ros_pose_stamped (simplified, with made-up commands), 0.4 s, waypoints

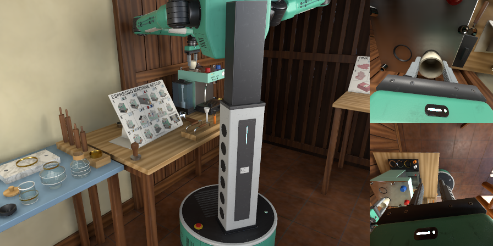R 455 -359 507, 0 0 -100, -70 -71 0, 40. L 582 28 316, 1 0 -100, -57 82 0, 53. Base. Camera -1309 604 628, 90 -25 -35, -27 -96 -2
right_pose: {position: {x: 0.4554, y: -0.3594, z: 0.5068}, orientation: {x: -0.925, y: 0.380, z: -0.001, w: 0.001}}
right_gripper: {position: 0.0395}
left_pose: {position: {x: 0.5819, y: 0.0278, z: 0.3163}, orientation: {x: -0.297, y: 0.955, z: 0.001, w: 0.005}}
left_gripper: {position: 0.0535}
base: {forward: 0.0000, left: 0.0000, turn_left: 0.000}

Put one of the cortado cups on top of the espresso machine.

right_pose: {position: {x: 0.4551, y: -0.3592, z: 0.5069}, orientation: {x: -0.925, y: 0.380, z: 0.000, w: 0.001}}
left_pose: {position: {x: 0.5817, y: 0.0281, z: 0.3121}, orientation: {x: -0.297, y: 0.955, z: 0.001, w: 0.005}}
left_gripper: {position: 0.0435}
base: {forward: -0.0001, left: 0.0001, turn_left: 0.000}
